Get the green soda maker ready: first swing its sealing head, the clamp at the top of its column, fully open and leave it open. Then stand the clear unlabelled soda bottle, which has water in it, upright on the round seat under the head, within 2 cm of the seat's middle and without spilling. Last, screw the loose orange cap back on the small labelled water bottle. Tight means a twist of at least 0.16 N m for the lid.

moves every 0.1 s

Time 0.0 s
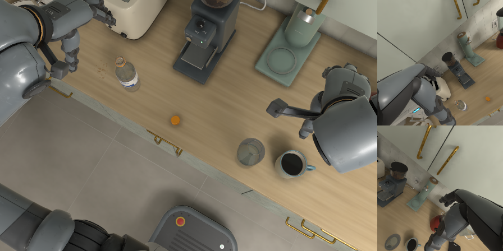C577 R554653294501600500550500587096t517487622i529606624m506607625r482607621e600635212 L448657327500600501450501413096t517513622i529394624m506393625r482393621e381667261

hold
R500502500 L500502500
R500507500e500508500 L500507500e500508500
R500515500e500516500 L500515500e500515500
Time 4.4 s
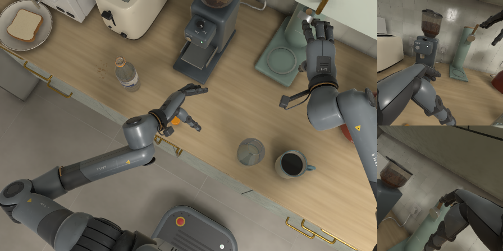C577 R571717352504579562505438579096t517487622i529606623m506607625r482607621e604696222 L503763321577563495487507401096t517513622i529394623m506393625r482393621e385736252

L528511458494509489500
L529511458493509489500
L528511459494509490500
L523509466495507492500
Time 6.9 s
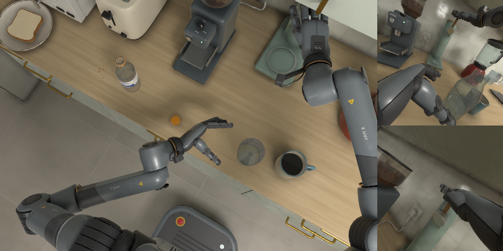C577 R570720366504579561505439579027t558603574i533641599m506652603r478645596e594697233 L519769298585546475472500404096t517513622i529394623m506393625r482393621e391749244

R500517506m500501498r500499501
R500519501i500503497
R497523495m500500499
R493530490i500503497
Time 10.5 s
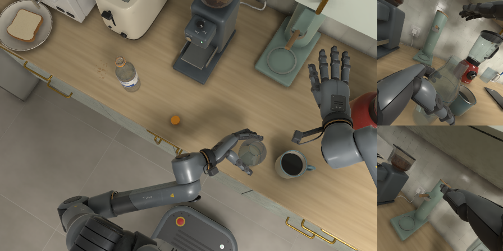C577 R580724325506589544514455588027t558603574i533640600m506653602r478644597e613695203 L542771289585546475472500404092t517508624i529399625m506399625r483398621e412766244

hold
hold
hold
Li500499500
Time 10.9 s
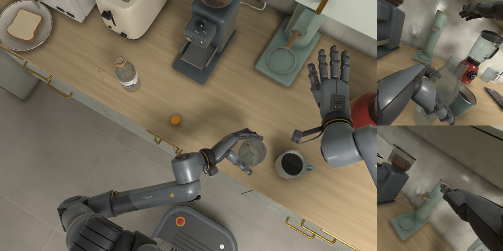C577 R579724325506590544514456589027t558603574i533640600m506653602r478644597e613695203 L542771290585546475472500404092t517508624i528400625m506399625r483398621e412766244

L500500499
hold
hold
hold
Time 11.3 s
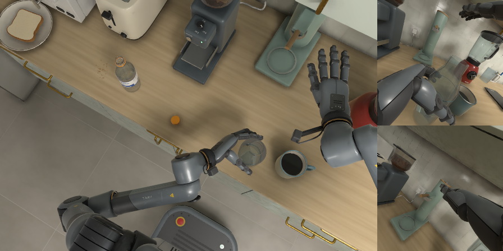C577 R579724325506590544513456589027t558603574i533640600m506653602r478644597e613695203 L541771289585546475472500404093t517508624i529398624m506399625r483398621e412766244

R510499481496501501500 Lt500497500i500502501m500503500r500503500
R519497463492503502500 Lt500495500m500505500r500505500
R519496452492503501500 L500499499t500495500i500501500m500505500r500505500
R514497448493503501500 Lt500496500m500505500r500505500
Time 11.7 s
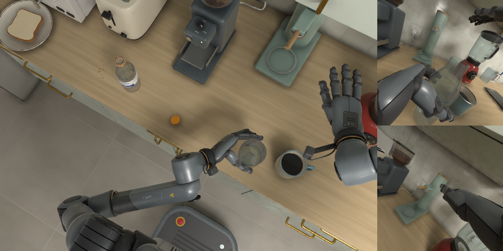C577 R586723309506593535517464592027t558603574i533640600m506653602r478644597e616692192 L542771289585546475472500404085t517503624i529399625m506404624r483403621e412766244

R511497447493503501500 Lt500496500m500505500r500505500
R509497447493502501500 Lt499496500m500505500r500505500
R509498447493502501500 L500500500t499496500m500501500r500505500
R509498447493502501500 Lt500496500m500499500r500505500
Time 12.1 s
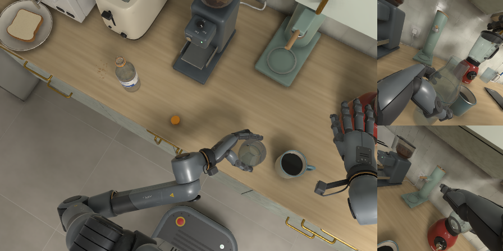C577 R590722286506596526521473594027t558603574i533640600m506653602r478644597e615685171 L542771290585546475472500404079t517498624i529399624m506407624r483409621e412766244

R510498446493502501500 Lt500496500r500501500
R509497448493502501500 Lt500499500
R507498458494502501500 Lt500489501i499508502m500504500r500502500
R505499470496502501500 Lt501476499i499515503m500508500r500504500
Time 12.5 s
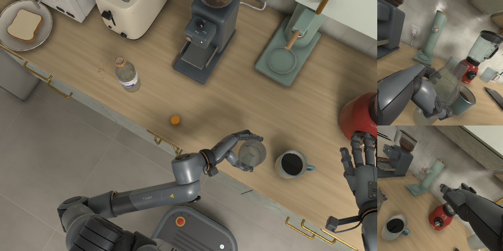C577 R593722268505598519524480595027t558603574i533641600m506653602r478644597e607677150 L542771289585546475472500404076t517496624i528401625m506406625r483408621e412766244

R503500485 Lt502466496i499520502m500511499r500505500
R501500496 Li499515501r500506500
Lt502467495m500511499r500506500
R500500500 Lr500507500
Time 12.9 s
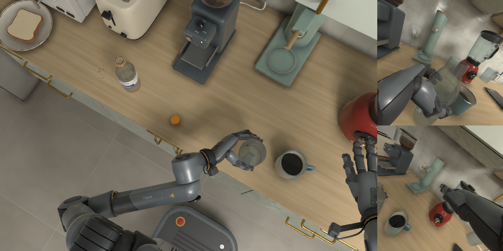C577 R593722264505598517525482595027t558603574i533641599m506653602r478644597e604675146 L542771289585546475472500404069t517494624i528408626m506408624r483409621e412766244

hold
Li500511501
L499500501
hold
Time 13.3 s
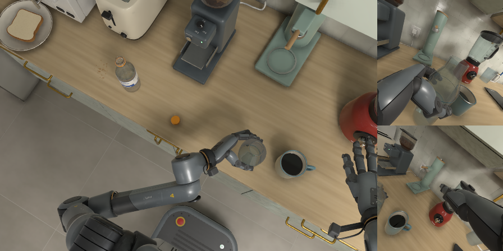C577 R593722264505598517525482595027t558603574i533641599m506653602r478644597e604675146 L542771289585546475472500404069t517494624i528408626m506408624r483409621e412766244

hold
hold
Rt503498501i500501499
Rt519481512i499493507m500494506r500498503
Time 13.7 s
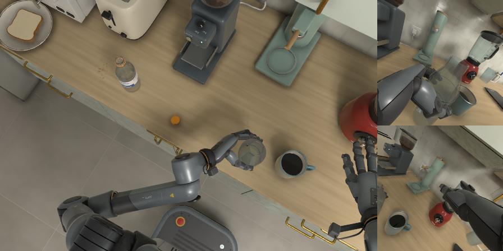C577 R593722264505598517525482595028t560602574i533641599m506652602r478644597e604675146 L541771290585546475472500404069t517494624i528408626m506408624r483409621e412766244

Rt521453530i498481516m500482514r501490510
Rt500424544i497470521m500466519r502478518
Rt457409540i497477515m500464516r503474518
Rt441425521i498483509m500475509r502480512
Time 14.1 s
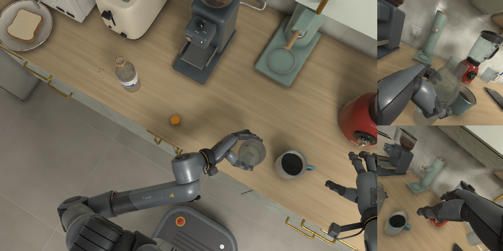C577 R593722264505598517525482595079t554518623i530613620m506616623r481621615e604675146 L541771290585546475472500404069t517494624i528408626m506408624r483409621e412766244

Rt452456505m500486503r502483508
Rt477480496m500494501r501489504
Rt491493498i500498501 Li500510501
hold
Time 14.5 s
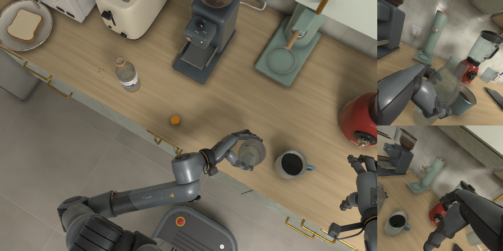C577 R593722264505598517525482595096t518488622i529607623m506607625r482607621e604675146 L541771289585546475472500404069t517494624i528408626m506408624r483409621e412766244

hold
hold
L500491500t501467496i500510501
L500482502i500510501
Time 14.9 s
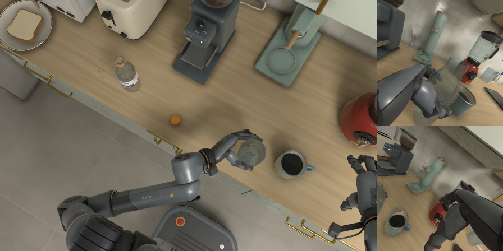C577 R593722264505598517525482595096t517487622i529606623m506607625r482607621e604675146 L541771290585546475472500404069t516494624i528408626m506408624r483409621e412766244

L500477509500498499500i500510501
L500480519500494500500i500510501r500507501
L501488531500490500500i500510501
L502496540500487500500t503467496i500510501
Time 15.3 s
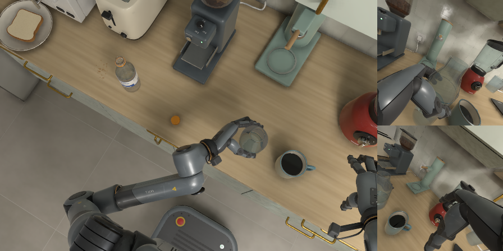C577 R593722264505598517525482595096t517487622i529606623m506607625r482607621e604675146 L542763298587546482480500402069t515494624i528408626m506408624r483409621e416767247

L502500544500486500500i500510501r500506500e524509504
L502500546500486500500i500510501r500506500e525508506
L502500545500486500500t504467496i500510501r500506500e528508505
L502500544501485500500i500510501r500506500e530507505
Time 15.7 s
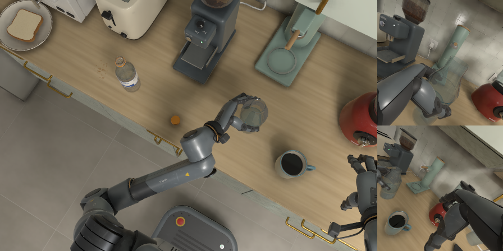C577 R593722264505598517525482595096t517487622i529606623m506607625r482607621e604675146 L543763321589545502503500400069t515494624i528408626m506408624r483409621e427771250

L502500544501485500500i501510501
L502500544500485500500i501510501
L502500544500485500500i501510501r500506500
L502501545500486500500i501510501r500507500e532499512
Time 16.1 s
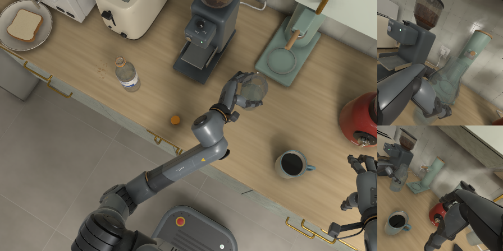C577 R593722264505598517525482595096t517487622i529606623m506607625r482607621e604675146 L544764338587545519522500402069t516494624i528408626m506408624r483409621e441773253

L503500545500486500500i501510501r500507500e530495517
L503500543501486500500i501510501r500507500e523491524
L502499534501488501500i501510501r500507501e516491522
L501499525500491501500i501510501r500507501e514493514
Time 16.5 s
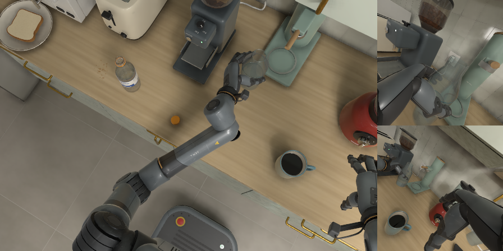C577 R593722264505598517525482595096t517487622i529606623m506607625r482607621e604675146 L545764357581546536540500409069t516494624i528408626m506408624r483409621e451770261

L501499512500495500500i501510501r500506500
L500499503i501510501r500506500
L499498499i501510501r500506500
Li501510501r500506500
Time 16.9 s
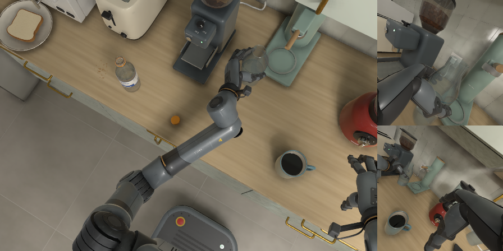C577 R593722264505598517525482595096t517487622i529606623m506607625r482607621e604675146 L545764361580545539544500410069t516494624i528408626m506408624r483409621e453769263

Li501510501r500506500
Li501510501r500506500
L504499502i501510501m499511500r500506500
L511499506i501510501m499511500r500506500e507495509
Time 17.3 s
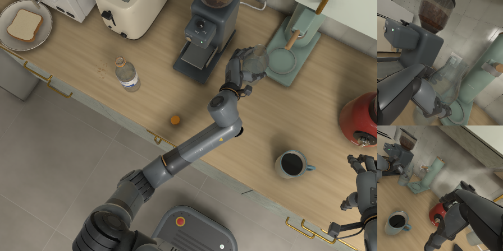C577 R593722264505598517525482595096t517487622i529606623m506607625r482607621e604675146 L547764362580545539544500410069t516494624i528408626m506408624r483409621e454768263

L520500510i501509501m499511500r499506500e509489519
L526502514t504467496i501509501r499506500e515486521
L528502515i501510501r499507501e519485519
L526501512i501510501r499507501e517484519
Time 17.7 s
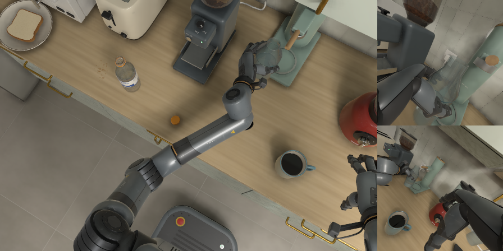C577 R594722264505598517525482595096t517487622i529606623m506607625r482607621e604675146 L558766368580545539544500410070t517494624i528408626m506408625r483409621e460763271

L523499510i501510501r499506500e516484517
L521498510i501510500m499511499r499506500e517484514
L521498509i501510500m499511499r499505500e516483514
L521498510i501509501m499511499r499506500e516483513
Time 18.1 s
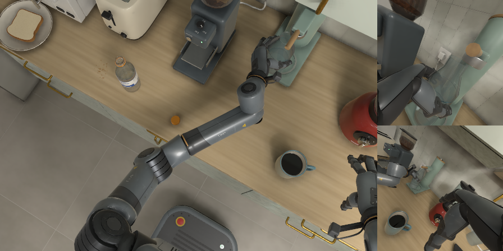C577 R593722264505598517525482595096t517487622i529606623m506607625r482607621e604675146 L567765372580545540544500410069t517493624i528408625m506407625r483409621e468756278

L518500509i501509501m499512499r499506500e517485509
L514501507i501510501m499512499r499507500
L509501504t502468495i501510501m499512499r499507500
L504503501i501510501m499512499r499507501
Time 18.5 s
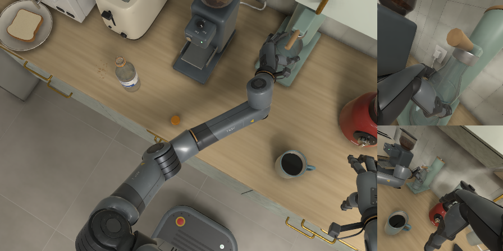C577 R593722264505598517525482595096t517487622i529606623m506607625r482607621e604675146 L573766375580545540545500410069t517493624i528407625m506407624r483408621e474750281

Li501510501r499507501
Li501510501r499507501
Li501510501r499506500
Li501510501r499506500
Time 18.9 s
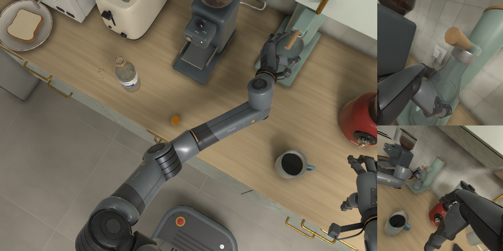C577 R593722264505598517525482595096t517487622i529606623m506607625r482607621e604675146 L573766375580545540544500410069t518493624i528407625m506407624r483409621e475750281

Lt501468495i501510501r499506500
L498504501500500500500t500484499i501505501m500506500r500503500
Lt499500500i500501500m500500501r500500501
Lt500501500i500499500m500499500r500499500
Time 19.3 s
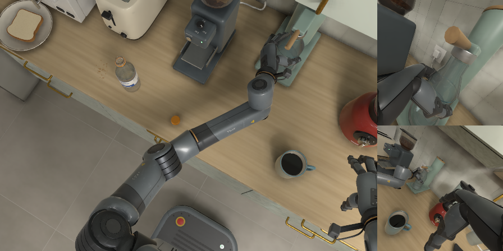C577 R593722263505598517525482595096t517487622i529606623m506607625r482607621e604675146 L574766375580545540544501410071t518494624i528407625m506407625r483408621e475750281

Lt500501500i500498500m500498500r500498500
Lt500501500i500497500m500497499r500497500
Lt500501500i500497500m500497500r500497500
Lt499511500i501494500m500492500r499492500
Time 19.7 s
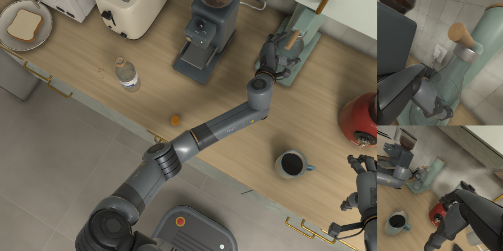C577 R593722264505598517525482595096t517487622i529606623m506607625r482607621e604675146 L573767375580545540544500410078t518498624i528403625m506404624r483405621e475750280

Lt499513499i501492499m500492500r499492500
Lm500495500
Lt500503499m500499500r500498500
hold
Li500502500
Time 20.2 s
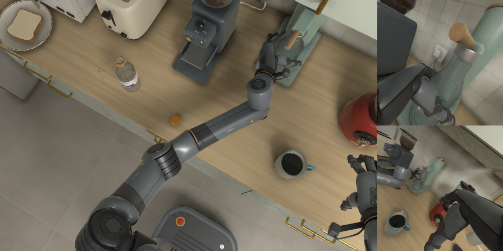C577 R593722264505598517525482595096t517487622i529606623m506607625r482607621e604675146 L573767375580545540544500410096t517509623i529396624m506398625r482398621e475750281

Lt500499500
hold
hold
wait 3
L497499498
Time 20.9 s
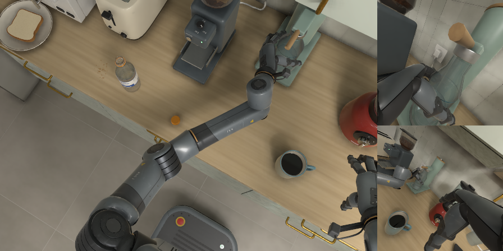C577 R593722264505598517525482595096t517487622i529606623m506607625r482607621e604675146 L573767375580545540544500410094t517508623i529398624m506398625r482398621e475750280

L492499496
L485499493
L480499490
L476498489
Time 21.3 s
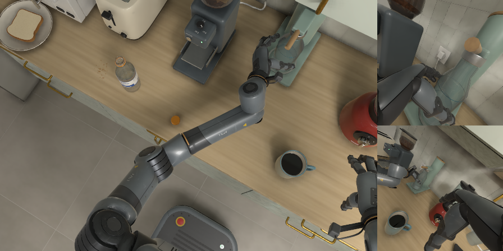C577 R593722264505598517525482595096t517487622i529606623m506607625r482607621e604675146 L567766372580546540544500410094t517508623i529398624m506398625r482398621e468755279

L474497488
L471495486
L467493484e465513491
L468493484e466510492
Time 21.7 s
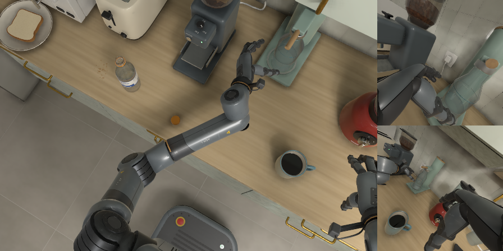C577 R593722264505598517525482595096t517487622i529606623m506607625r482607621e604675146 L553764365580545540544500410094t517508623i529398624m506398625r482398621e455761275

L475495488
L484497493
L494499497
hold
